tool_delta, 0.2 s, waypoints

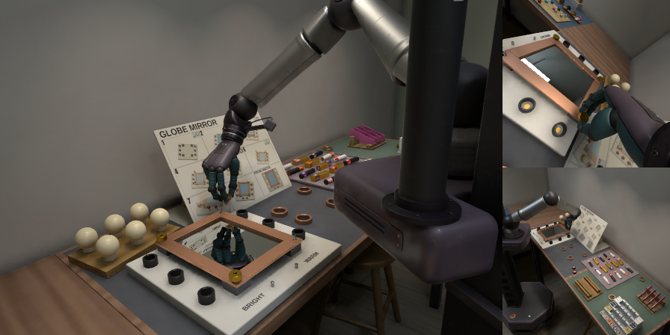R -82 343 847, 0 100 0, -58 0 -81, 15, tips 15 30 124, 24 60 126, 6 61 125, -10 43 56, -22 42 51. Base. Camera 436, -2 31 95, 100 6 0

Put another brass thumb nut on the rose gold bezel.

R487516509499499494485t502519494i498491497m500490496r500500500l500500500 B500500500
